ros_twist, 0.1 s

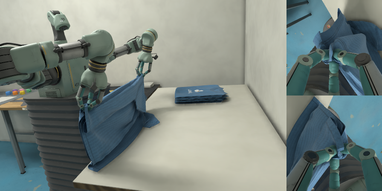R 338 -287 251, -41 0 -91, -91 0 41, 6, tips 0 -1 146, 11 12 147, -14 8 141. L 336 296 251, -32 0 -95, 95 0 -32, 4, tips 0 5 146, 5 -10 147, -11 -7 141. Base. Camera 796 -889 471, -35 90 -27, 93 33 -12

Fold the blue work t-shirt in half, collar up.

right_twist: {linear: {x: -0.068, y: 0.001, z: 0.003}, angular: {x: 0.02, y: 0.13, z: 0.00}}
right_gripper: {position: 0.016}
right_thumb: {thumb_x: 0.000, thumb_y: 0.000, thumb_z: 0.000}
right_index: {index_x: 0.000, index_y: 0.000, index_z: 0.000}
right_middle: {middle_x: 0.000, middle_y: 0.000, middle_z: 0.000}
left_twist: {linear: {x: -0.073, y: 0.000, z: 0.002}, angular: {x: -0.01, y: 0.09, z: 0.01}}
left_gripper: {position: 0.016}
left_thumb: {thumb_x: 0.000, thumb_y: 0.000, thumb_z: 0.000}
left_index: {index_x: 0.000, index_y: 0.000, index_z: 0.000}
left_middle: {middle_x: 0.000, middle_y: 0.000, middle_z: 0.000}
cmd_vel: {linear: {x: 0.000, y: 0.000}, angular: {z: 0.00}}
